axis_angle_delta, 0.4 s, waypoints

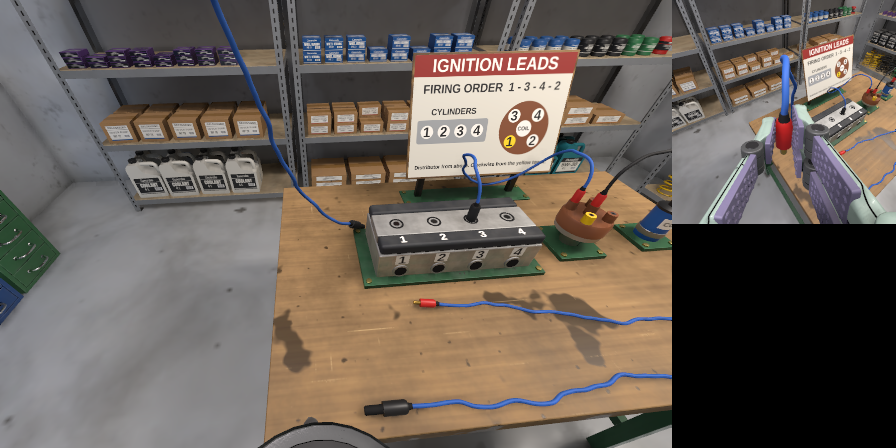R 496 182 599, 74 -51 -44, -57 -82 0, 15. Base. Head -6 42. Camera 239 -9 540, 74 -8 -66, -11 -99 0

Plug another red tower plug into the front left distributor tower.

position: 0.0 0.0 0.0; rotation: -0.62 -0.79 0.01 0.1; gripper: 0.0
base: -0.6 -0.3 0.0
